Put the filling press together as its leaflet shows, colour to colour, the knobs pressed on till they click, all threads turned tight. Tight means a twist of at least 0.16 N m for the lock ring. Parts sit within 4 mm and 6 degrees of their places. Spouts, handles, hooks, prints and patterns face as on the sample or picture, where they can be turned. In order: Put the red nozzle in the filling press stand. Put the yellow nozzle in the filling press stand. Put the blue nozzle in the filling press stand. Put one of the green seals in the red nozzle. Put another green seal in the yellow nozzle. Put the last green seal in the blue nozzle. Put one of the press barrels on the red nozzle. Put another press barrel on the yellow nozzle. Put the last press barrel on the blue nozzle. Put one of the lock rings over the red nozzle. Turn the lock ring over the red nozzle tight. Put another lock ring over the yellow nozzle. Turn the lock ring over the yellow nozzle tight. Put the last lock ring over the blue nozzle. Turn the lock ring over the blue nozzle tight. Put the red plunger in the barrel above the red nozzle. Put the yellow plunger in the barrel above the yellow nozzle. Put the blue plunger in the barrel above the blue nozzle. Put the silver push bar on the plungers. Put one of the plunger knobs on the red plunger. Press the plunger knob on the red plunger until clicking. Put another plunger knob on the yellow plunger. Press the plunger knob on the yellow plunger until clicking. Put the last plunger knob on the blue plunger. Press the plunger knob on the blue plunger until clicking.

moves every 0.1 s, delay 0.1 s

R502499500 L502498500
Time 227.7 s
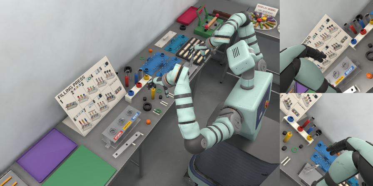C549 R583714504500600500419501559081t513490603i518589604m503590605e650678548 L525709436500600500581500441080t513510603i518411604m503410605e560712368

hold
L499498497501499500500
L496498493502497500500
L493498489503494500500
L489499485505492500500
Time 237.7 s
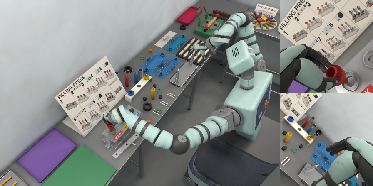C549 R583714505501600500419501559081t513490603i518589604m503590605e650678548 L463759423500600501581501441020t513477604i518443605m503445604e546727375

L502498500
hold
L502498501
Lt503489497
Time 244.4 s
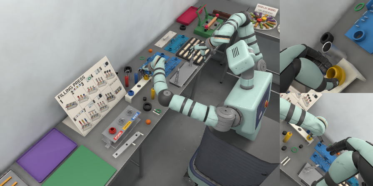C549 R583714505500600500419501559081t513490603i518589604m503590605e650678548 L513781538500600500582500442022t513479605i518443606m503444606e539738449

Lt501492498i499505499
Lt501489497i499508498m500503499
L501498499t501489497m500504499
L501490499t501489497i500510497
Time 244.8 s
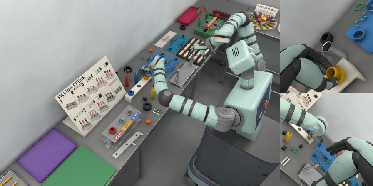C549 R583714505501600500419501559081t513490603i518589604m503590605e650678548 L513781538500600500582500442020t513477604i517443605m503445605e539738449

L501479499t501491498i500509498
L501467497t500493498i500507498m500502499
L499461492
L494464479
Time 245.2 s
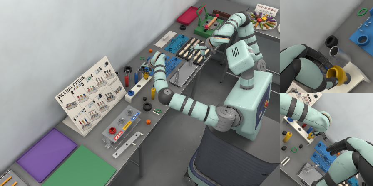C549 R583714505501600500419501559081t513490603i518589604m503590605e650678548 L513771537500600500582500442014t513474603i518448604m503447604e539734449

L487472464t500504501i500496501m500498501
L484481457t500506502
L490492471
Li500498501
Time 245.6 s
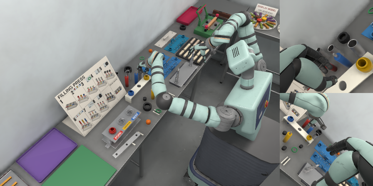C549 R583714505501600500419501559081t513490603i518589604m503590605e650678548 L507761523500600501582500442016t513475604i518447605m503445605e535729437

L501499500
Lt500502500i500498500m500498500
L504501505t500507500i500493500m500493500
L506505511t500512500i500488500m500488500
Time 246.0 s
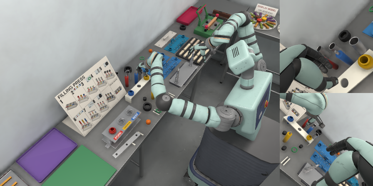C549 R583714505501600500419501559081t513490603i518589604m503590605e650678548 L507761522500600500582500442020t513477604i518444605m503444605e534729434

L508510518t500513500i500487500m500487500
L510514524
L511514525500500501500
L510511522
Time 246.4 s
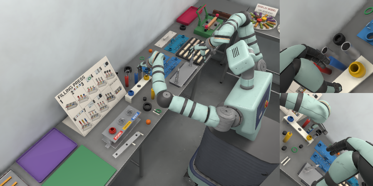C549 R583714505501600500419501559081t513490603i518589604m503590605e650678548 L510767531501600500582499442046t513490604i518431605m503431605e536731442

L508508516
L506505511
L504502506
L502500502
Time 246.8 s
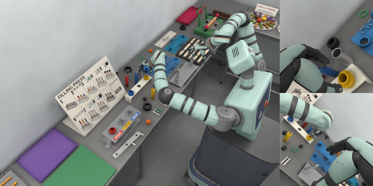C549 R583714505501600500419501559081t513490603i518589604m503590605e650678548 L513771538500600500582500442048t513491604i518430605m503430605e539733449

hold
hold
L501507498t500497500i500501500m500501500
L501516498t500492500i500507500m500507500
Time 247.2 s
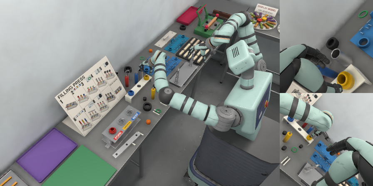C549 R583714505501600500419501559081t513490603i518589604m503590605e650678548 L513771538500600500582500442048t513491604i518430605m503430605e539734450

L501519498t500487500i500512500m500512500
L501519498t500488500i500512500m500512500
L501513499t500499500i500501500m501500500
L502508499t500495499i500503499m500501499
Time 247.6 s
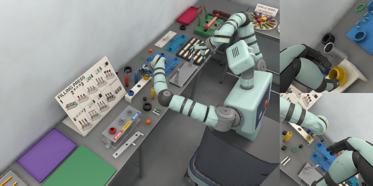C549 R583714505501600500419501559081t513490603i518589604m503590605e650678548 L513780538500600500582500442025t513479604i518442605m503441605e538738449

Lt500498500i500504500m500504500
Lt500497500i500504500m500505500
Lt500499500i499500500m500499500
Lt501494499i500502499m500500499
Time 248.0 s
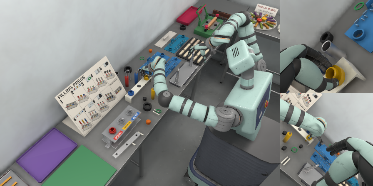C549 R583714505500600500419501559081t513490603i518589604m503590605e650678548 L513782538500600500582500442025t513480605i518443606m503441606e538739449

L501497499t501490497i500505498m500502498
L501489499t501489497i500507498m500503499
L501479499
L500468497
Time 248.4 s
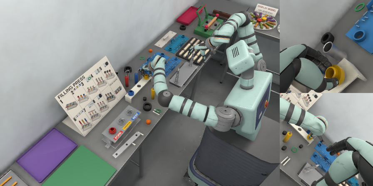C549 R583714505501600500419501559081t513490603i518589604m503590605e650678548 L513779538500600500582500442025t513478604i518442605m503440605e538739449

L499462493
L494464479
L488471464500501500500e490486469
L484482455e488492461
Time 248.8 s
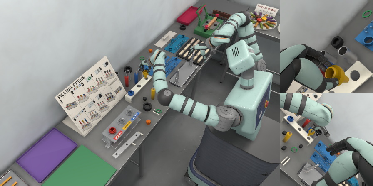C549 R583714505500600500419501559081t513490603i518589604m503590605e650678548 L511765531500600500582500442025t513478604i518442605m503440605e537732445

L482489452e490496457
L482494451
L483494451
L483495451
